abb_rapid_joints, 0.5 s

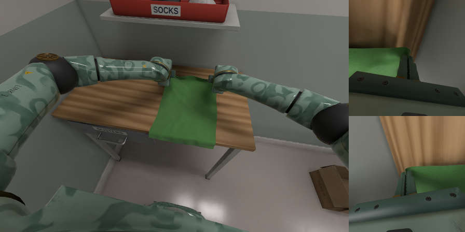R joints 83 17 -90 72 45 -67 3, 717 -81 873, 77 1 -64, -64 -1 -77, 2. L joints 90 26 -101 77 48 -59 5, 717 153 871, 76 0 -65, 65 0 76, 2. Torso joints 276. Base. Head 11 54. Camera 163 14 1301, 57 12 -81, 20 -98 0
T_ROB_R: MoveAbsJ [82.8,16.7,-90.4,71.6,45.0,-66.8,3.1], vmax, fine, tool0;
T_ROB_R: g_MoveTo 1.9;
T_ROB_L: MoveAbsJ [89.7,26.2,-101.5,77.2,48.2,-58.9,5.1], vmax, fine, tool0;
T_ROB_L: g_MoveTo 1.9;
Set_torso [276.3];
Set_base [0.0,0.0,0.0];
Set_head [11.4,54.4];

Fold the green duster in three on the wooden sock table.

T_ROB_R: MoveAbsJ [83.2,15.1,-90.3,67.7,46.2,-64.8,0.4], vmax, fine, tool0;
T_ROB_R: g_MoveTo 3.4;
T_ROB_L: MoveAbsJ [89.3,25.2,-101.2,74.8,47.5,-57.2,4.2], vmax, fine, tool0;
T_ROB_L: g_MoveTo 3.4;
Set_base [-0.2,-0.1,0.0];
